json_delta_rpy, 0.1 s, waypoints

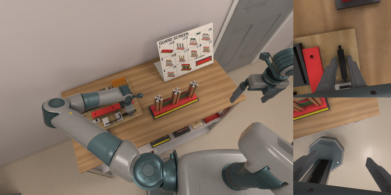R 380 -203 379, 0 0 -100, 0 -100 0, 128. L 472 371 23, 0 0 -100, -92 -39 0, 27. Base. Camera 24 229 1084, 46 3 -89, 1 -100 -3

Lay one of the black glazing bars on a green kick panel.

{"right": {"position": {"x": -0.3, "y": 0.1, "z": 0.2}, "rotation": {"roll": 0.4, "pitch": 0.3, "yaw": 0.0}}, "left": {"position": {"x": 0.1, "y": 0.0, "z": 0.1}, "grip": 0.00}, "base": {"forward": 0.1, "left": -0.7, "turn_left": -0.1}}
